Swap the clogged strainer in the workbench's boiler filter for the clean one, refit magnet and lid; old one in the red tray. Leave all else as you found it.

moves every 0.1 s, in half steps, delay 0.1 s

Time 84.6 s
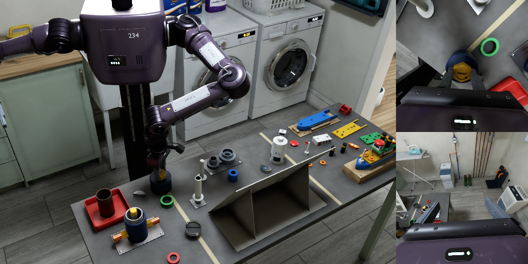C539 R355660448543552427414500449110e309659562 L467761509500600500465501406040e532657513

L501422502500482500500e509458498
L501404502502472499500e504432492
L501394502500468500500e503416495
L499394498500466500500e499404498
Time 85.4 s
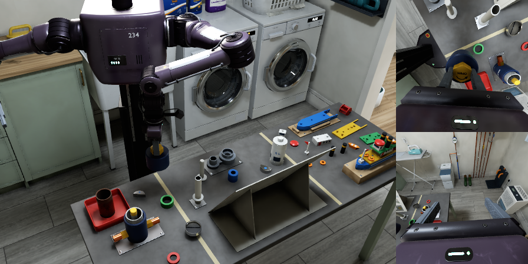C539 R355660448543552427414500449110e309659562 L465723504501600500508500400040e531624513

L474484407500466500500e461496478
L472496401498466501500e453506475
L473498400498466501500e447508474
L473498400498466501500e441512474
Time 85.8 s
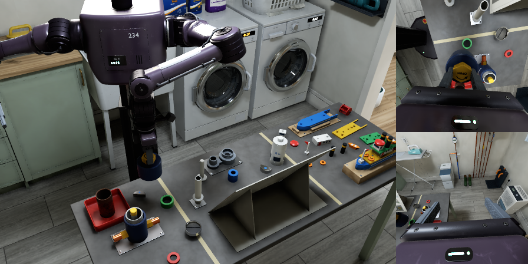C539 R355660447543552427414500449110e309659562 L459720483500600501535500406040e521624508

L473498400498466501500e434514474
L475500401497468500500
L475510408497470500500
L478522421500472500500
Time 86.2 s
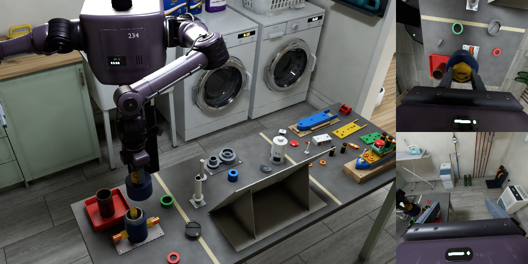C539 R355660448543552427414500449110e309659562 L453721460500600500557500418040e506628503

L487532451498482501500
L496534480497494500500
L503522497
hold
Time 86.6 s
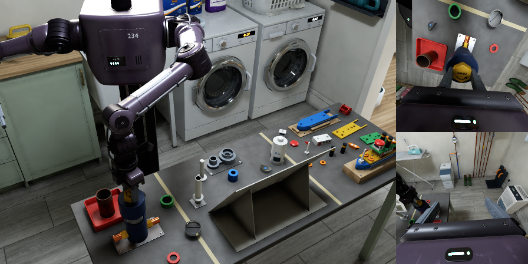C539 R355660447543552427414500449110e309659562 L450727451500600501566500425040e499633501

hold
hold
L503514503
L504530505
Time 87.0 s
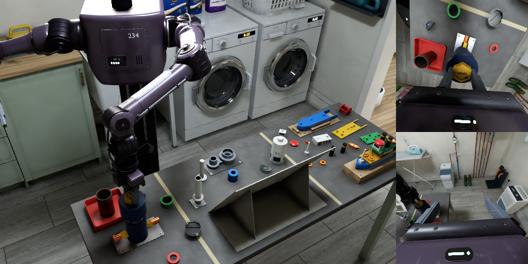C539 R355660448543552427414500449110e309659562 L450728451500600500566500425040e499634501

L504530505
L503522503
L503520503
L503518503
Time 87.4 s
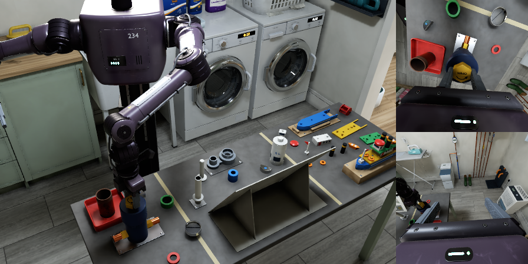C539 R355660448543552427414500449110e309659562 L450735451500600500565500424040e498638501

hold
hold
hold
L501504502498544501500e490488501
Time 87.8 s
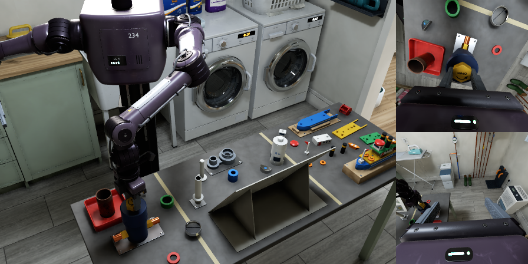C539 R355660448543552427414500449110e309659562 L450736451501600500566500424040e498638501

L501504502498588501500
L500504503500606500500
L500504503500608500500
L500504503500608500500
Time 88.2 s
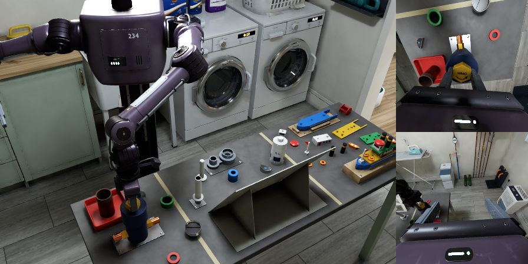C539 R355660448543552427414500449110e309659561 L450736451500600500509500400040e495633501

L500504503500608500500e487490500
L500504503500608500500e492502499
L500504503500608500500e494504500
L501504504500608500500e494504500
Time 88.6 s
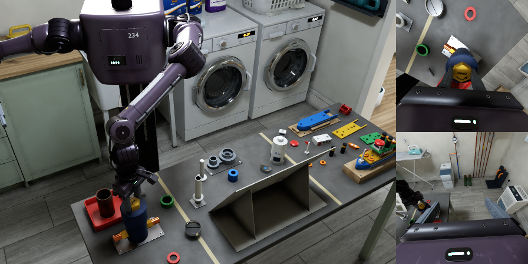C539 R355660448543552427414500449110e309659562 L450736451500600500442500418040e494631501

L501504504500608500500e494502500
L501504504500608500500e499508498
L501504504500608500500e494506500
L501504504500606500500e492506499
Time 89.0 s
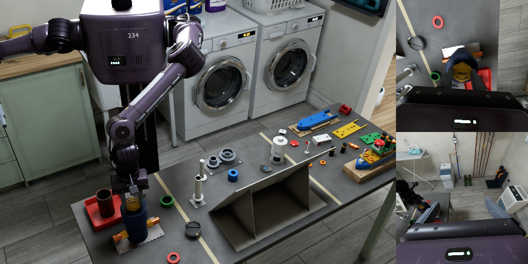C539 R355660448543552427414500449110e309659562 L450736451500600500400500495040e494631501

L501504504500608500500e494506500
L501504504500608500500e496510498
L501504504500608500500e492506499
L503504503500606500500e492506499
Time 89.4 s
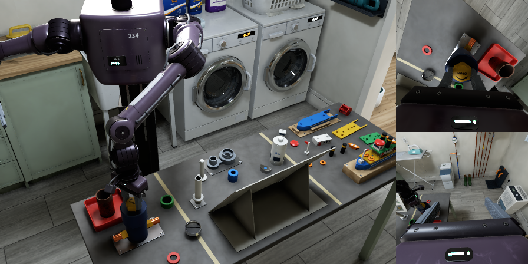C539 R355660448543552427414500449110e309659562 L450736451500600500427500569040e494631501

L503504503500608500500e492506499
L503504503500608500500e492504499
L503504503500608500500e492504499
L503504503500608500500e496512498
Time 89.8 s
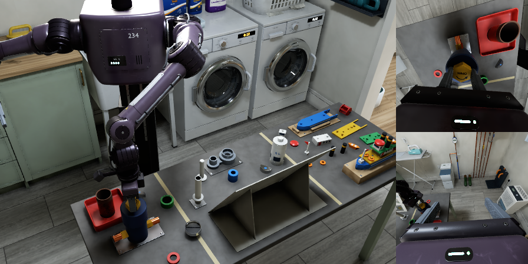C539 R355660448543552427414500449110e309659562 L450737451500600500499500600040e494630501

L501504502500600500500
L501504502500562500500
L501504502500522500500
hold
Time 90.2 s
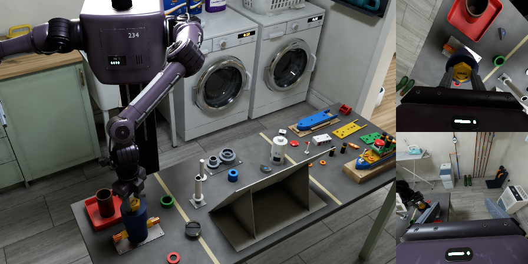C539 R355660448543552427414500449110e309659562 L450737451500600500553500585040e493630501

hold
L501504502500502500518
hold
hold
hold
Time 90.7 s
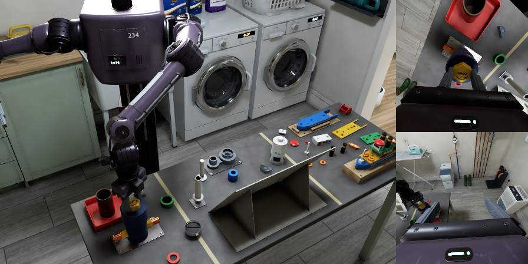C539 R355660448543552427414500449110e309659562 L450737451500600500555500584040e493630501

hold
hold
L504496505500492500500
L504496505500454500500
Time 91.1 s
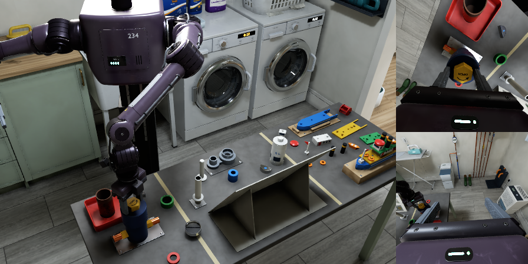C539 R355660447543552427414500449110e309659562 L450738451500600500554500584058e493630501

L503498503500416500500
L501498502500398500500
L503500503500394500500
L503500503500394500500
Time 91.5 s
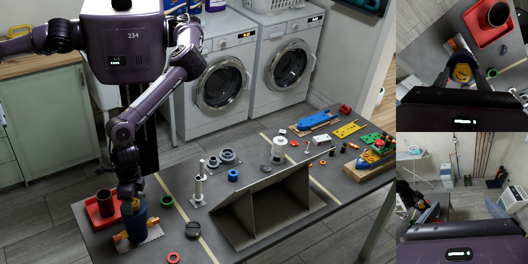C539 R355660448543552427414500449110e309659562 L450737451500600500494500600058e496636501

L503498503500394500500
L503498503499394498500
L503498503499394498500
L503498503500396500500e496516498
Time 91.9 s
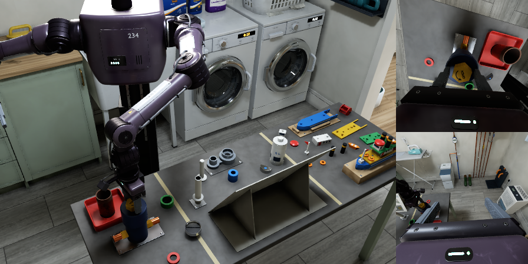C539 R355660448543552427414500449110e309659562 L450737451500600500424500565058e499642501

L503498503500394500500e492500499
L501498502500394500500e490500501
L500498503500394500500e491504502
L501500504500394500500e492502499
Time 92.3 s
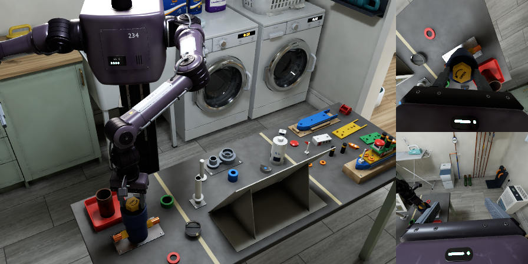C539 R355660448543552427414500449110e309659562 L450737451500600500400500490058e498642501

L501498504500394500500e493500501
L503498503500394500500e493500501
L503498503500394500500e493504498
L503498503500394500500e493504498
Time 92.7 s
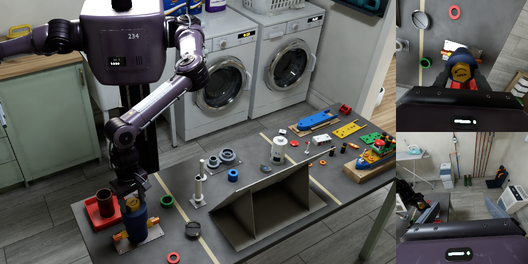C539 R355660448543552427414500449110e309660562 L450737451500600500438500421058e499642501

L503500503500394500500e493504501
L503498503500394500500e493500501
L503498503500394500500e493498501
L503498503500396500500e493502498
